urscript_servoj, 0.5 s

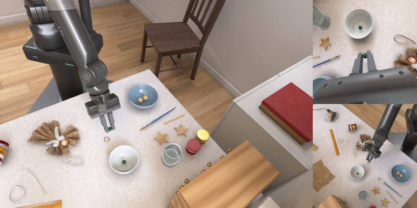R joints -37 32 12 110 -35 13 -144, 493 453 96, 34 31 -89, 67 -74 0, 14. Camera 889 613 787, -63 -1 -78, -17 98 13
servoj([-0.6427, 0.5609, 0.2069, 1.9234, -0.6164, 0.2343, -2.5148])
rq_move(222)

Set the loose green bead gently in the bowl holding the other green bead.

servoj([-0.5768, 0.7312, 0.2951, 1.6781, -0.6324, 0.2993, -2.6115])
rq_move(255)
